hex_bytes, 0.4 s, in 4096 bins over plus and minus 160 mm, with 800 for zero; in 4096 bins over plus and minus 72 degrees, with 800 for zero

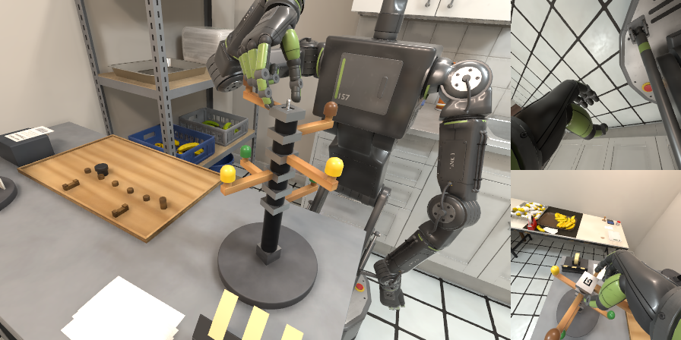R 50 106 407, 27 91 -31, -69 -4 -72, 34, tips 15 13 124, 15 81 125, 6 44 74, -10 40 66, -21 39 60. L 572 866 621, 57 49 65, -2 -79 61, 50, tips 15 -14 125, 21 -79 126, 4 -80 125, -12 -80 122, -28 -82 109. Base. Camera 1327, 4 51 86, 100 -7 0

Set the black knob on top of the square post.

7FE8035BE800800800A488008008008008008008008008008008008008008008008008008008008008007B9800800800800800800800800800800800800800800800800800800
